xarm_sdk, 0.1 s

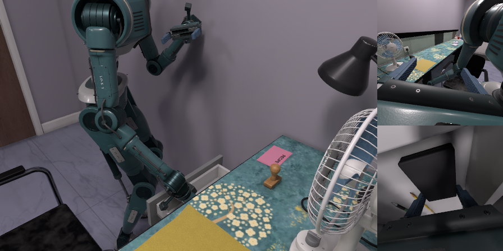R 336 -327 539, 32 30 -90, -70 72 -1, 74. L 274 -59 1129, -25 -97 -7, -94 26 -21, 110. Camera 334 -1117 1373, -2 86 -50, 100 2 0
right.set_servo_cartesian([336.0, -327.1, 539.0, -179.5, 25.9, -135.6])
right.set_gripper_position(571)
left.set_servo_cartesian([274.1, -59.2, 1129.0, -108.8, -77.5, -176.0])
left.set_gripper_position(850)

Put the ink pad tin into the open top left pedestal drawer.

right.set_servo_cartesian([334.9, -327.8, 539.0, -179.5, 25.8, -135.5])
right.set_gripper_position(495)
left.set_servo_cartesian([274.0, -59.1, 1129.1, -108.8, -77.5, -176.0])
